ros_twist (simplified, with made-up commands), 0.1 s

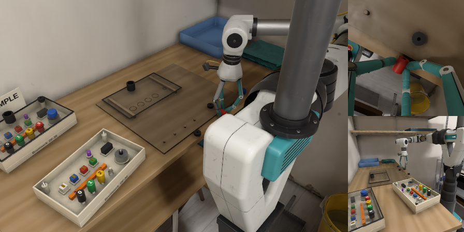R 341 -371 27, 0 0 -100, 0 -100 0, 15, tips 0 -27 200, 6 4 200, -6 4 200. Base. Camera -127 376 711, 54 -55 -64, -71 -70 0

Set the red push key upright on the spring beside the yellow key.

twist: {linear: {x: 0.113, y: 0.120, z: 0.071}, angular: {x: 0.00, y: 0.00, z: 0.00}}
gripper: {position: 0.001}
thumb: {thumb_x: 0.000, thumb_y: 0.000, thumb_z: 0.000}
index: {index_x: 0.000, index_y: 0.000, index_z: 0.000}
middle: {middle_x: 0.000, middle_y: 0.000, middle_z: 0.000}
cmd_vel: {linear: {x: 0.000, y: 0.000}, angular: {z: 0.00}}
